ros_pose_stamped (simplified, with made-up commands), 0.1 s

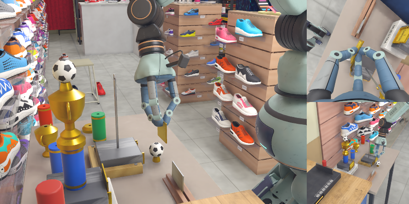R 358 216 126, -14 42 -90, 95 30 -1, 0, tips 0 -8 147, 6 5 146, -6 5 146. Base. Camera 362 886 409, 2 -94 -34, -100 -2 0
pose: {position: {x: 0.3580, y: 0.2164, z: 0.1261}, orientation: {x: -0.577, y: -0.785, z: -0.133, w: 0.185}}
gripper: {position: 0.0000}
thumb: {thumb_x: 0.0000, thumb_y: -0.0082, thumb_z: 0.1469}
index: {index_x: 0.0061, index_y: 0.0050, index_z: 0.1463}
middle: {middle_x: -0.0061, middle_y: 0.0050, middle_z: 0.1459}
base: {forward: 0.0000, left: 0.0000, turn_left: 0.000}

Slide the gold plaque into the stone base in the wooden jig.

pose: {position: {x: 0.3934, y: 0.1868, z: 0.1134}, orientation: {x: -0.576, y: -0.783, z: -0.138, w: 0.191}}
gripper: {position: 0.0092}
thumb: {thumb_x: 0.0000, thumb_y: 0.0093, thumb_z: 0.1367}
index: {index_x: -0.0095, index_y: -0.0094, index_z: 0.1333}
middle: {middle_x: 0.0104, middle_y: -0.0104, middle_z: 0.1319}
